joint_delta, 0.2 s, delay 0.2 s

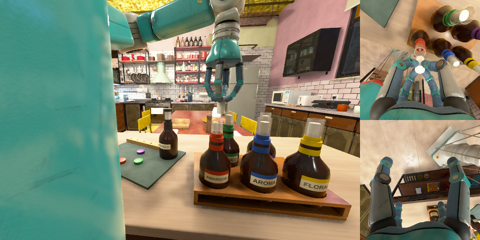R joints 81 87 -49 133 116 -99 -22, 306 -297 304, 0 0 -100, 0 100 0, 126, tips 0 -73 123, 72 0 123, 0 72 123, -72 0 123. L joints 95 82 -73 120 -69 92 86, 378 294 289, 0 0 -100, 89 46 0, 13, tips 0 12 122, 13 0 122, 0 -14 122, -14 0 122. Torso joints 447. Base. Head 59 12. Camera 125 80 295, 51 84 -20, 86 -52 0

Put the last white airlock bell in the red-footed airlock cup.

Rt500500500i500500500m500500500r500500500 L481505493490491496478487t500470476i461500462m500541460r539500463 B500500500
